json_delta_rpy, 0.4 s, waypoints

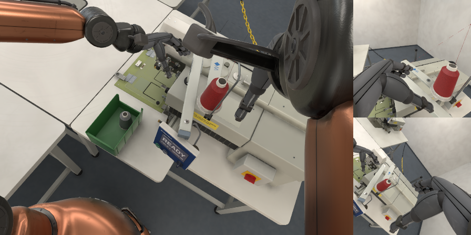R 410 -125 866, 0 0 -100, 100 0 0, 81, tips 13 -10 103, 18 89 104, 3 90 105, -11 90 102. L 567 45 621, -1 -78 -63, -100 2 -1, 80, tips 13 7 104, 18 -86 105, 3 -86 106, -11 -86 102. Camera 188 -84 1121, 43 9 -90, 49 -86 15

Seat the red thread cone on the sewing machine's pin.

{"right": {"position": {"x": 0.4, "y": -0.2, "z": -0.2}}, "left": {"position": {"x": -2.3, "y": 12.2, "z": 5.1}, "rotation": {"roll": -0.1, "pitch": 0.1, "yaw": -0.7}, "thumb": {"thumb_x": 0.1, "thumb_y": -0.8, "thumb_z": 0.2}, "index": {"index_x": -0.1, "index_y": 0.7, "index_z": 0.1}, "middle": {"middle_x": 0.1, "middle_y": 0.4, "middle_z": -0.1}, "ring": {"ring_x": 0.1, "ring_y": 0.4, "ring_z": -0.1}}}
